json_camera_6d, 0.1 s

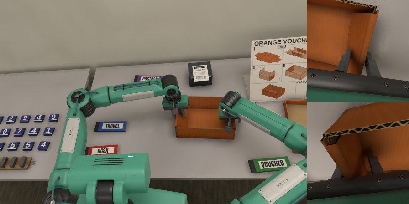R 369 86 1238, 29 41 86, -95 4 30, 44. L 125 63 1257, 27 63 72, -95 8 29, 33. Base. Camera 1070, -14 -63 -76
{"right": {"position": [0.369, 0.086, 1.238], "rotation": [-0.086, 0.911, -0.402, -0.952, 0.043, 0.301], "gripper": 0.044}, "left": {"position": [0.125, 0.063, 1.257], "rotation": [-0.125, 0.770, -0.625, -0.954, 0.081, 0.290], "gripper": 0.033}, "base": [0.000, 0.000, 0.000]}

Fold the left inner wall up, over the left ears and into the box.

{"right": {"position": [0.373, 0.093, 1.249], "rotation": [-0.087, 0.916, -0.391, -0.951, 0.041, 0.308], "gripper": 0.044}, "left": {"position": [0.126, 0.076, 1.274], "rotation": [-0.123, 0.768, -0.629, -0.983, -0.007, 0.183], "gripper": 0.032}, "base": [0.000, 0.000, 0.000]}
